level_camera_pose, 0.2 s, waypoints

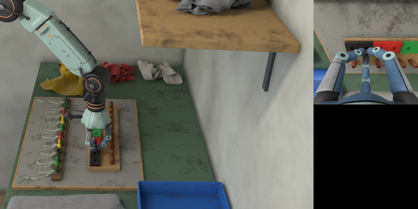R -126 989 1411, 1 100 0, 42 0 91, 6, tips 0 -10 146, 10 6 147, -10 6 146. Base. Camera 1861, 4 50 87, 100 -8 0
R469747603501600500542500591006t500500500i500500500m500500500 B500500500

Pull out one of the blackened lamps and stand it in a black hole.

R469750603501600499541500591000t500509496i488493493m513495493
